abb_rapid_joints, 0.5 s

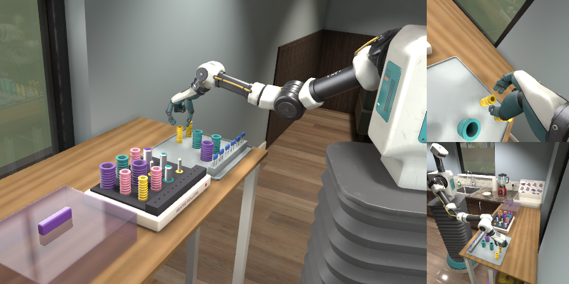R joints 40 34 57 33 -64 -13, 584 -531 85, 0 0 -100, 99 -11 0, 36, tips 15 21 125, 24 72 125, 6 72 125, -10 40 66, -21 39 60. Torso joints 459. Base. Camera 352 794 601, 7 -91 -40, -99 -11 7
MoveAbsJ [40.1,33.7,56.8,33.4,-64.4,-13.0], vmax, fine, tool0;
g_MoveTo 35.9;
Set_thumb [15.2,20.9,124.6];
Set_index [24.1,71.8,125.1];
Set_middle [6.0,71.9,125.1];
Set_ring [-9.6,40.0,66.0];
Set_little [-21.4,39.4,59.8];
Set_torso [458.8];
Set_base [0.0,0.0,0.0];

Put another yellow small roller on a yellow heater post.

MoveAbsJ [39.9,32.6,52.8,33.4,-60.5,-14.9], vmax, fine, tool0;
g_MoveTo 23.2;
Set_thumb [15.3,28.6,124.6];
Set_index [24.1,65.9,125.1];
Set_middle [6.0,64.5,125.2];
Set_ring [-9.6,39.9,65.9];
Set_little [-21.3,39.5,59.9];
Set_base [0.0,0.1,0.0];
